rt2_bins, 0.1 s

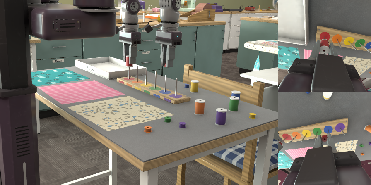R 418 -101 122, 0 0 -100, -2 -100 0, 20. L 404 123 98, 0 0 -100, -1 -100 0, 31. Base. Camera -456 -1074 378, 58 76 -28, 80 -60 3

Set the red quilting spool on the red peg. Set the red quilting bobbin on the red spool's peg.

0 128 128 128 128 128 128 209 128 128 126 128 128 128 178 128 128 128
